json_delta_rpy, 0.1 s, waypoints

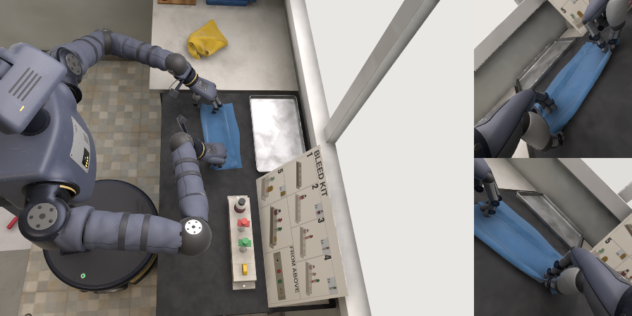R 505 30 842, 5 1 -100, 99 11 5, 0, tips 16 38 126, 25 49 125, 8 50 127, -10 43 56, -22 42 51. L 505 254 836, 5 -2 -100, -92 38 -5, 44, tips 15 -17 124, 24 -77 125, 6 -76 125, -10 -40 66, -21 -39 59. Base. Camera 368 -518 1995, 17 42 -89, 98 -16 11

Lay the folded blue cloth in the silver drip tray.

{"right": {"position": {"x": 0.7, "y": 0.4, "z": -0.6}, "rotation": {"roll": -0.1, "pitch": 0.1, "yaw": 0.0}, "thumb": {"thumb_x": 0.9, "thumb_y": 24.1, "thumb_z": -8.7}, "index": {"index_x": -3.6, "index_y": -7.8, "index_z": -3.3}, "middle": {"middle_x": -3.0, "middle_y": -11.3, "middle_z": -6.3}, "ring": {"ring_x": -0.1, "ring_y": 0.3, "ring_z": -0.1}, "little": {"little_x": 0.6, "little_y": -0.7, "little_z": 0.5}}, "left": {"position": {"x": 0.0, "y": 0.0, "z": -4.0}, "rotation": {"roll": 0.0, "pitch": 0.2, "yaw": -0.1}, "grip": 0.47, "thumb": {"thumb_x": 0.4, "thumb_y": -0.2, "thumb_z": 0.3}, "index": {"index_x": 0.2, "index_y": 0.0, "index_z": -0.2}, "middle": {"middle_x": -0.4, "middle_y": 0.3, "middle_z": -0.3}, "ring": {"ring_x": -0.1, "ring_y": 0.0, "ring_z": 0.2}, "little": {"little_x": -0.3, "little_y": -0.1, "little_z": -0.5}}, "base": {"forward": 0.2, "left": 0.0, "turn_left": 0.1}}
